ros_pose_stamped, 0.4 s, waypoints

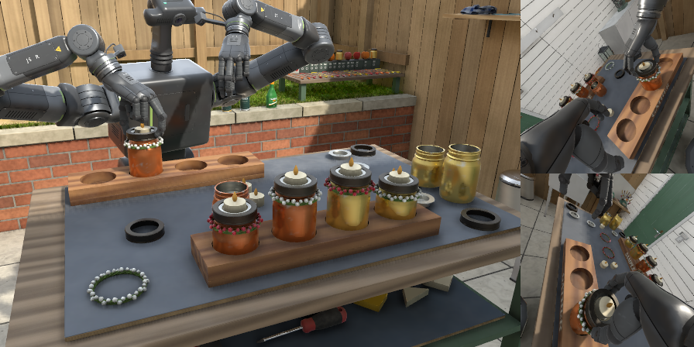R 362 -190 1010, 1 1 -100, 77 64 2, 67, tips 15 6 125, 24 88 125, 6 88 125, -10 40 64, -21 39 57. L 361 52 1078, 1 -1 -100, -75 66 -1, 75, tips 15 -2 124, 24 -91 125, 6 -92 125, -10 -41 66, -21 -39 60. Base. Camera 1336 -567 1290, -75 55 -36, 59 81 0
right_pose: {position: {x: 0.3619, y: -0.1901, z: 1.0097}, orientation: {x: 0.426, y: 0.905, z: 0.007, w: 0.005}}
right_gripper: {position: 0.0671}
right_thumb: {thumb_x: 0.0151, thumb_y: 0.0059, thumb_z: 0.1246}
right_index: {index_x: 0.0238, index_y: 0.0876, index_z: 0.1253}
right_middle: {middle_x: 0.0062, middle_y: 0.0883, middle_z: 0.1252}
right_ring: {ring_x: -0.0097, ring_y: 0.0399, ring_z: 0.0637}
right_little: {little_x: -0.0209, little_y: 0.0389, little_z: 0.0574}
left_pose: {position: {x: 0.3606, y: 0.0519, z: 1.0782}, orientation: {x: -0.410, y: 0.912, z: -0.005, w: 0.004}}
left_gripper: {position: 0.0746}
left_thumb: {thumb_x: 0.0151, thumb_y: -0.0019, thumb_z: 0.1243}
left_index: {index_x: 0.0238, index_y: -0.0914, index_z: 0.1254}
left_middle: {middle_x: 0.0062, middle_y: -0.0916, middle_z: 0.1252}
left_ring: {ring_x: -0.0098, ring_y: -0.0406, ring_z: 0.0663}
left_little: {little_x: -0.0214, little_y: -0.0392, little_z: 0.0598}
base: {forward: 0.0000, left: 0.0000, turn_left: 0.000}

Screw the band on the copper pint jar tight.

right_pose: {position: {x: 0.3620, y: -0.1902, z: 1.0044}, orientation: {x: 0.461, y: 0.887, z: 0.008, w: 0.005}}
right_gripper: {position: 0.0521}
right_thumb: {thumb_x: 0.0171, thumb_y: 0.0382, thumb_z: 0.1204}
right_index: {index_x: 0.0228, index_y: 0.0706, index_z: 0.1243}
right_middle: {middle_x: 0.0062, middle_y: 0.0713, middle_z: 0.1222}
right_ring: {ring_x: -0.0097, ring_y: 0.0399, ring_z: 0.0590}
right_little: {little_x: -0.0207, little_y: 0.0397, little_z: 0.0537}
left_pose: {position: {x: 0.3609, y: 0.0521, z: 1.0781}, orientation: {x: -0.410, y: 0.912, z: -0.009, w: 0.003}}
left_gripper: {position: 0.0744}
left_thumb: {thumb_x: 0.0152, thumb_y: -0.0025, thumb_z: 0.1243}
left_index: {index_x: 0.0238, index_y: -0.0916, index_z: 0.1254}
left_middle: {middle_x: 0.0062, middle_y: -0.0924, middle_z: 0.1252}
left_ring: {ring_x: -0.0098, ring_y: -0.0407, ring_z: 0.0665}
left_little: {little_x: -0.0212, little_y: -0.0392, little_z: 0.0598}
base: {forward: -0.0005, left: -0.0002, turn_left: -0.001}
